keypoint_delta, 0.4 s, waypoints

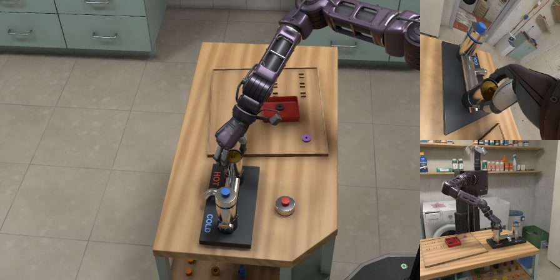R -10 1215 1113, 0 100 0, -79 0 -61, 44, tips 13 12 104, 20 68 105, 5 68 105, -9 36 47, -18 35 43. Base. Camera 1319, -4 72 70, 100 6 0

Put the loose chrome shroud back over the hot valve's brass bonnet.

R500500500507500506493500495t500494500i500506500m500506500r500500500l500500500 B500500500
